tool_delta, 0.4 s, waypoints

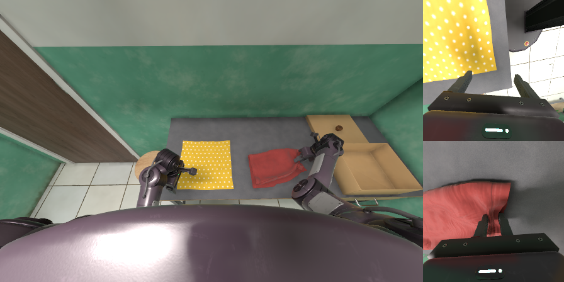R 503 754 335, -21 98 0, 98 21 0, 25. L -159 668 192, -2 100 -7, -25 -7 -96, 96. Base. Head 0 58. Camera 772, 0 85 53, 100 0 0

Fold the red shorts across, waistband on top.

R499493506513499499484 L500500500 B500500500
